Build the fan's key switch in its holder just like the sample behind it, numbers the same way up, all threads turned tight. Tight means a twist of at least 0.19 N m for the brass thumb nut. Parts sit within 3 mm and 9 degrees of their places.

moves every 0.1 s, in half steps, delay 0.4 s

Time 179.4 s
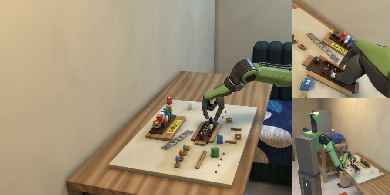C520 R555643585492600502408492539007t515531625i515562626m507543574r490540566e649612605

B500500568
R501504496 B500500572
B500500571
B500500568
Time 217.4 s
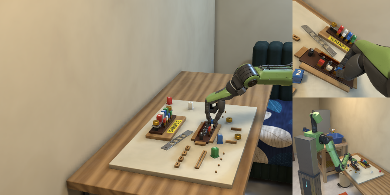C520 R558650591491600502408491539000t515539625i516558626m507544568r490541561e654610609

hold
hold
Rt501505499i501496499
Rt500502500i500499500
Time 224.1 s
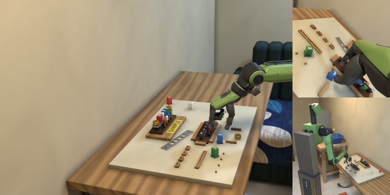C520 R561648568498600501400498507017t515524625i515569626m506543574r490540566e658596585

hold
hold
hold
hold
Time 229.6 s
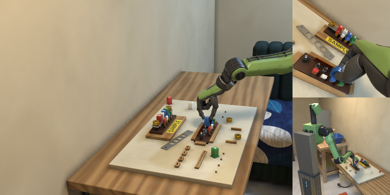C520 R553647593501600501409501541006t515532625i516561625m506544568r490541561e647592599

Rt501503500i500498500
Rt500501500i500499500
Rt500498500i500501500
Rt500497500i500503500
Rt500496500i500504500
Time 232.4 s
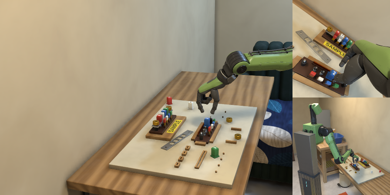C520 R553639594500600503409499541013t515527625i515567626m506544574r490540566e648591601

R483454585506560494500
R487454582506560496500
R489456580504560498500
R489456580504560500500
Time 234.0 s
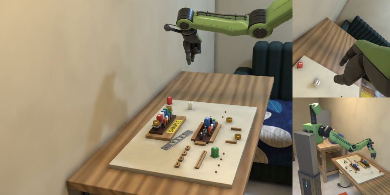C520 R544604654502600499541500591017t515524625i515569626m506544574r490540566e605564614

R498502500500500500500
hold
hold
R498502500
hold
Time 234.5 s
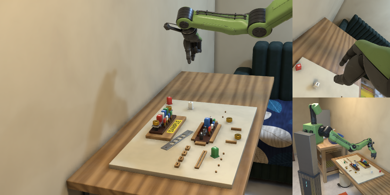C520 R544604655501600500542499591017t515524625i515569626m506544574r490540566e605563615

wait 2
R500508500e498504502
R500520500e498516502
R498532500e498528502
R498544500e498538502
R498554500e500544500
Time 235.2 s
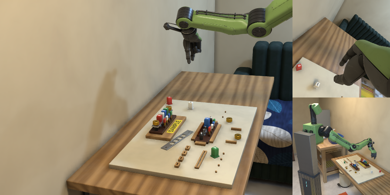C520 R544604655501600500542500591017t515524625i515569626m506544574r490540566e605563615

R500558500e500546500
R500554500e500544500
R498548498e498542500
R498546498e498542500
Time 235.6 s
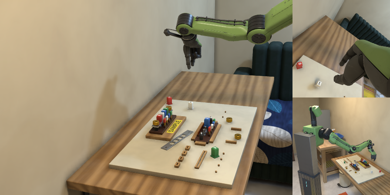C520 R544612655501600500542500591017t515524625i515569626m506544574r490540566e605569615

R498546500e498542502
R498548500e500542502
R498548500e500542502
R498546500e500542502
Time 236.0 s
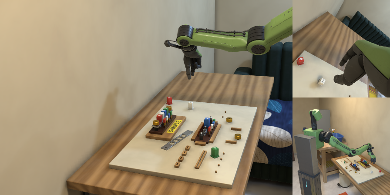C520 R544623655501600500542500591017t515524625i515569626m506544574r490540566e605579614

R498544500e500542502
R500546498e500542502
R500544498e500540502
R498538500e498538502
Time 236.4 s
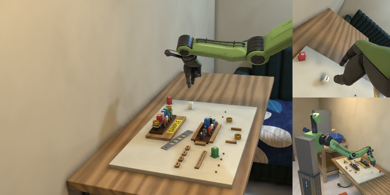C520 R544633655501600500542500591017t515524625i515569626m506544574r490540566e605589614

R498524500e498526504
hold
hold
hold
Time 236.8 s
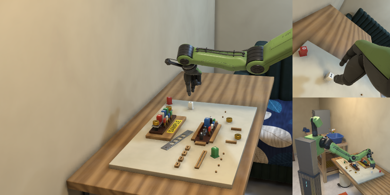C520 R544642655501600500542500591017t515524625i515569626m506544574r490540566e605599614

hold
hold
R498530498500496502500
R498554496500494502500
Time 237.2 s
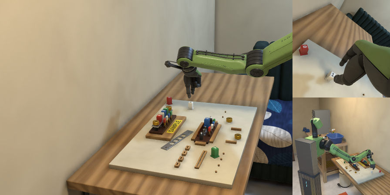C520 R544644655501600500542500591017t515524625i515569626m506544574r490540566e605603615

R500556496500496502500
R498540498500498502500
R498524498
hold
R498502500500500500500
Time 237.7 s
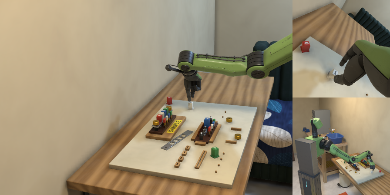C520 R544649655501600500540500592017t515524625i515569626m506544574r490540566e606605614

hold
Rt500507500i500494500
hold
Rt500507500i500493500
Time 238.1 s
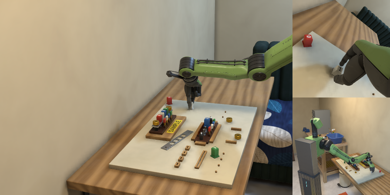C520 R544654654500600500539500592017t515524625i515569626m506544574r490540566e607606613

Rt500507499i501493499
Rt500506500i501493500
Rt500503499i501496499
Rt500505498i500495498m500500498r500500498
Rm500500497r500500497
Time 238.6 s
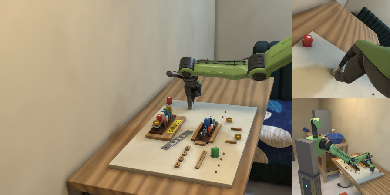C520 R544654654500600500539500592007t515531625i515563626m506544574r490540566e606606613

R498502500m500500497
R498494498m500500497r500500497
R498484498
R498476500500502498500
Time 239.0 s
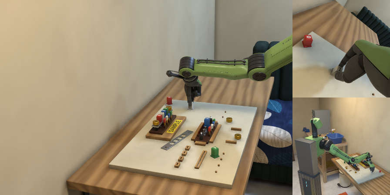C520 R544654655500600500539500592006t515532625i515561626m506544573r490540565e606606613

R498472500
R498482500
hold
hold
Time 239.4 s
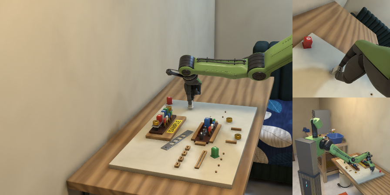C520 R544652654500600500539500592006t515532624i515561625m507544570r490540561e606606613

B500500499
B500500489
B500500471
R502502502 B500500455
R502502504500502500500 B500500450
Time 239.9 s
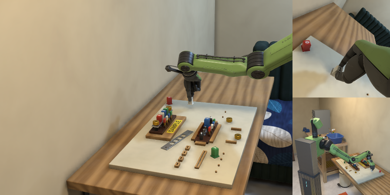C520 R543648655501600500540500592006t515532624i515561625m507544570r490540561e606604614

B500500455
B500500470
hold
R495502495
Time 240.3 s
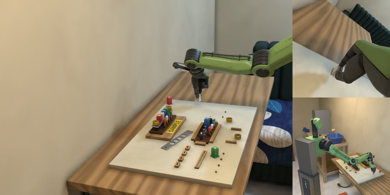C520 R556648666501600500549500587006t515532624i515561625m507544570r490540561e612604619

R497502496
hold
hold
hold
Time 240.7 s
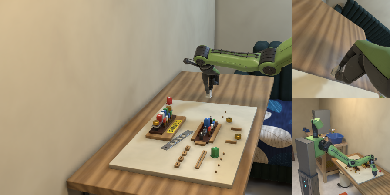C520 R567648675501600499555500583006t515532624i515561625m507544570r490540561e621604625

hold
R489498476497484496500
R480494451495468493500
R476492429492456491500
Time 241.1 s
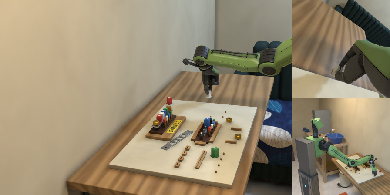C520 R567648675501600500555500583006t515532624i515561625m507544570r490540561e621604624

R472490420492448489500t502505499m500500499r500501499
R472488410492442491500
R471488404493440493500
R472488400493440495500
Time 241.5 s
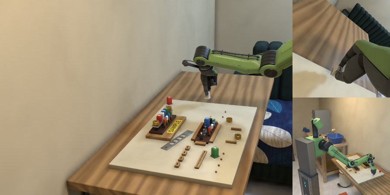C520 R564647668504600497542501591006t515532624i515561625m507544570r490540561e622606623

R473486397493440497500
R477486394494440499500
R477486394495442503500
R479486394497442505500t499505499m500500499
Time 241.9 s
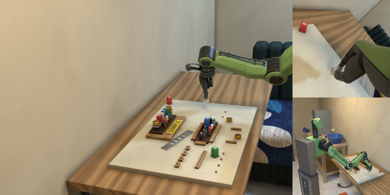C520 R559644648512599495499505600006t516532625i515561625m507544569r490541560e626613619

R480486392497442507500
R482486391498444509500
R482486389496446513500
R484486391497448515500
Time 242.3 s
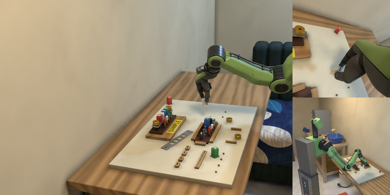C520 R555640626513599498456508590006t516532625i515561625m507544569r490541560e628619612

R487490394499450515500
R491512412498460511500
R493538432497470505500
R495548462496484501500
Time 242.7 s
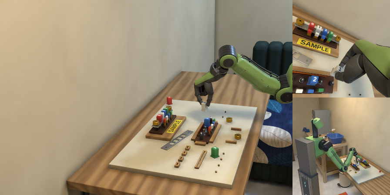C520 R552636604505600500423504564006t515532625i515561625m507544568r490541560e630626602

R497544486498496498500
R499528496498500498500
hold
hold
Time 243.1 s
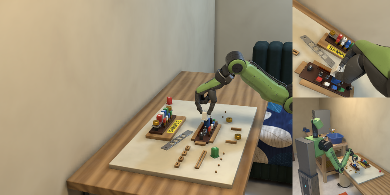C520 R550640587499600499409499540006t515532625i515561625m507544568r490541560e634632590

hold
hold
R500504500502498498500
R500504502503498495500
R500506502
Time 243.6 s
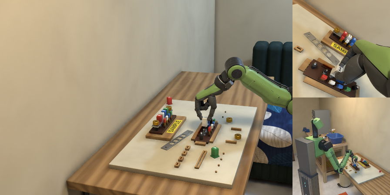C520 R550644587500600498408501540006t515532625i515561625m507544568r490541560e636633588

R500508500
R500508500
R500506500
R500508498
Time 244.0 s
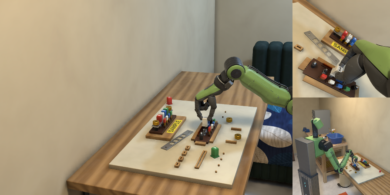C520 R550644587502600499408502539006t515532625i515561625m507544568r490541560e635633588

R500508498
R500510498
R500510498500500500500
R500510498
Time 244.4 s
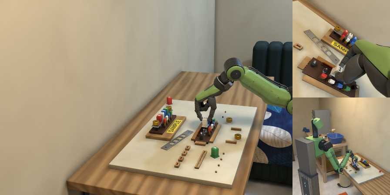C520 R550646587502600499408502539006t515532625i515561625m507544568r490541560e636633588

R500508498
R500506498
hold
hold
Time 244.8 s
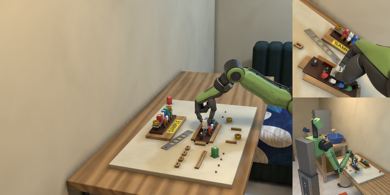C520 R550647587502600499408502539006t515532625i515561625m507544568r490541560e636634588

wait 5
Rt500503499i500498499
Rt500501500i500499500
Rt500498500i500501500
Rt500497500i500503500
R500502498t500496500i500504500
Rt500496500
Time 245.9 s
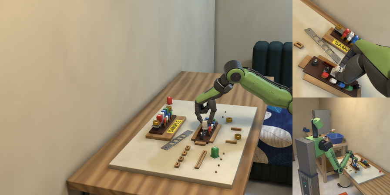C520 R550648587502600499408502539006t515532625i515562625m507544568r490541560e637634588

Rm500500502r500499503
hold
Rm500500502
Rt500499500m500500502r500500501
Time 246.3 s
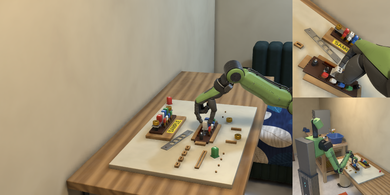C520 R550648587502600499408502539010t515529625i515564625m507544568r490541560e637634588

R500498498
R500488498
R507474505500504502500m500500501r500500501
R520464516501510504500m500500502r500500502
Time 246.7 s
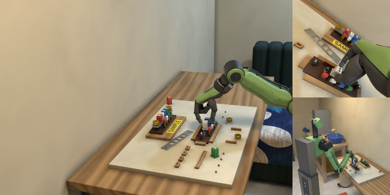C520 R550648587502600499408502539013t515527625i515566626m507544570r490540563e637634588

R535468532503520504500
R548484547500530500500m499500502
R556498556502536498500r500500501
R558504558502536498500
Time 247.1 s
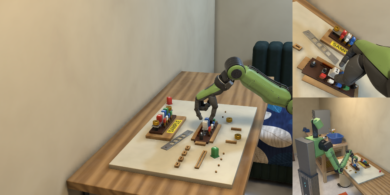C520 R551643588501600499409501541013t515527625i515566626m507544571r490540564e636633589

R558504558504536499500m500500501
R558502558506536499500
R558502556508536498500
R558502554508534498500
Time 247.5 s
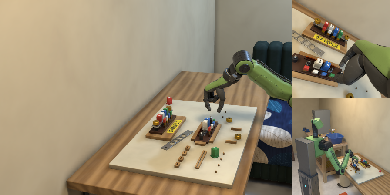C520 R561640599501600500420500560013t515527625i515566626m506544574r490540566e641631599

R542502538506526499500
R520502516504512499500
hold
hold
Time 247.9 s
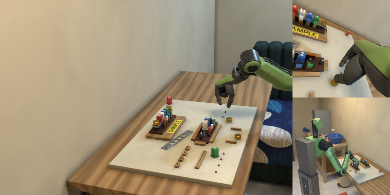C520 R574640611501600504439497579013t515527625i515566626m506544574r490540566e651626612

hold
hold
R500504498
hold
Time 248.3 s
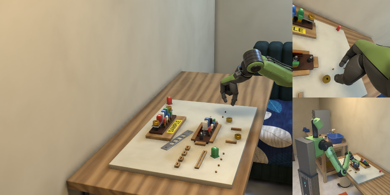C520 R578640615502600506446496584013t515527625i515566626m506544574r490540566e655622618

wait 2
R498498498e494494499
R498484498e494482499
R499470496e494468499
R499458496e492460500
R500450498e488456500
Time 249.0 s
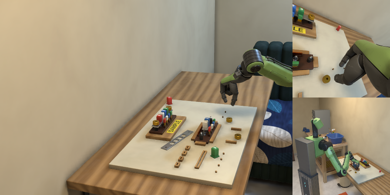C520 R578640615502600507446496584013t515527625i515566626m506544574r490540566e655622618

R500452498e490454500
R500458498e494456499
R500460498e494456499
R500458498e492456500
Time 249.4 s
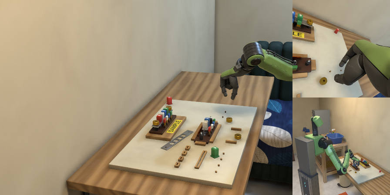C520 R578632615502600507446495584013t515527625i515566626m506544574r490540566e654616618

R500458498e494456499
R500458498e492456500
R500460498e494456499
R500460498e494456499
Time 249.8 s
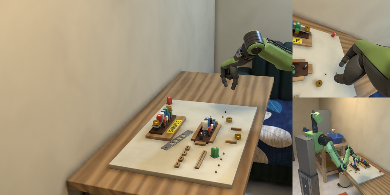C520 R578621615502600507446495584013t515527625i515566626m506544574r490540566e654606618

R500460498e494456499
R500468498e498458498
R500480498e500468498
hold
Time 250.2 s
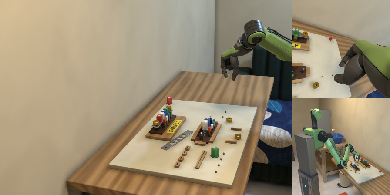C520 R578612615502600507446495584013t515527625i515566626m506544574r490540566e654597618

hold
R497504496
hold
hold
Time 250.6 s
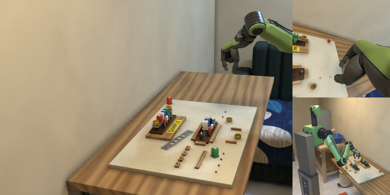C520 R578605616502600507446496584013t515527625i515566626m506544574r490540566e655588618

B500500501
B500500506
B500500516
B500500528
B500500538
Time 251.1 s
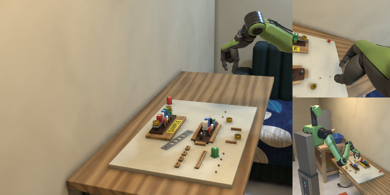C520 R578605616502600506446496584013t515527625i515566626m506544574r490540566e655588618

B500500547
R498502496 B500500556
B500500563
B500500569
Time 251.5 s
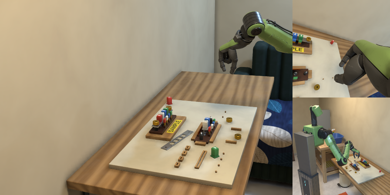C520 R574605611502600506442496581013t515527625i515566626m506544574r490540566e651588616

R498504494 B500500574
B500500578
B500500580
R501502496 B500500581
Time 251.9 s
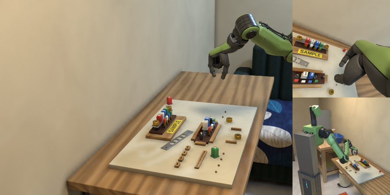C520 R562605593501600507430496571013t515527625i515566626m506544574r490540566e636588611

B500500579
B500500577
B500500573
B500500567
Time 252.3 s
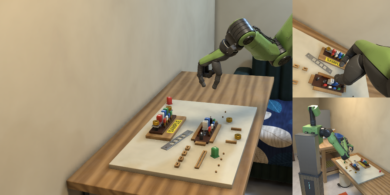C520 R549605565499600507415496553013t515527625i515566626m506544574r490540566e617588599

B500500561
B500500554
B500500544
R503504499 B500500534
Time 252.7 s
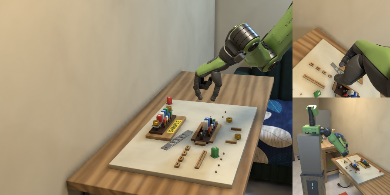C520 R543605534498600506405496532013t515527625i515566626m506544574r490540566e602588583

B500500524
B500500513
hold
R501504498
